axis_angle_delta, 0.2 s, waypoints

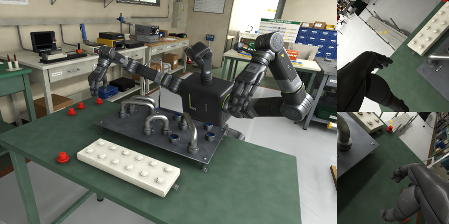R 576 -358 970, 1 1 -100, 91 41 1, 74, tips 15 2 124, 24 91 125, 7 91 125, -10 40 66, -21 39 59. L 473 355 1134, 0 0 -100, -100 0 0, 96, tips 15 12 123, 21 -106 124, 4 -106 125, -13 -107 122, -28 -104 102. Base. Camera 1194 625 1411, -70 -57 -43, -66 75 8

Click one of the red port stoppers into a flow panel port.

right position: 2.6 -5.7 -3.0; rotation: -0.07 0.03 -1.00 4.6; gripper: 7.4; thumb: 0.0 0.0 0.0; index: 0.0 0.0 0.0; middle: 0.0 0.0 0.0; ring: 0.0 0.0 0.0; little: 0.0 0.0 0.0
left position: 0.0 0.0 0.0; rotation: -0.82 -0.54 -0.18 0.1
base: 0.0 0.0 0.0
